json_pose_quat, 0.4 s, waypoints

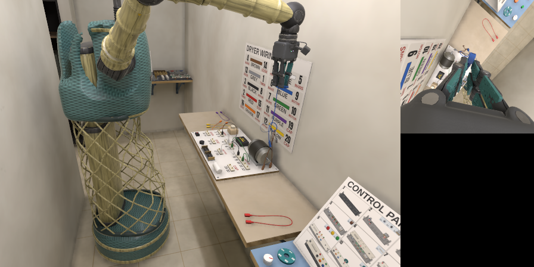R 775 -478 1346, 1 0 -100, -85 -53 0, 12. Base. Camera 442 -1426 1589, 3 89 -45, 100 -2 3
{"arm": {"position": [0.775, -0.478, 1.346], "rotation": [0.000, -0.875, 0.483, -0.005], "gripper": 0.012}, "base": [0.000, 0.000, 0.000]}

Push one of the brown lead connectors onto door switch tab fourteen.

{"arm": {"gripper": 0.010}}
